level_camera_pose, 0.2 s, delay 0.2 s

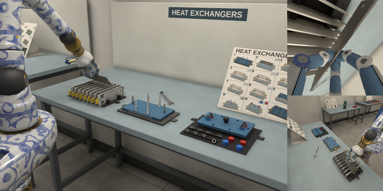R -257 378 1321, 35 83 43, 53 -56 64, 0, tips 0 -9 146, 5 4 146, -6 4 146. Base. Camera 496, 0 35 94, 100 1 0
R436595580535583543553444564000t500500500i500500500m500500500 B500500500

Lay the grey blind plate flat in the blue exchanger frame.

R436596580534582547549442565022t500522486i476485479m525485479
